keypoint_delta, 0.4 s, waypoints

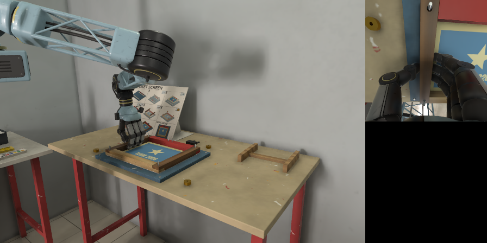R -253 392 1171, 3 100 -2, 78 -4 -63, 23, tips 0 -24 176, 30 22 178, 0 22 178, -30 22 178. Camera 433, -1 25 97, 100 2 0

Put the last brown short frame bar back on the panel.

R500500500493501506507500494t500494500i500507500m500506500r500506500
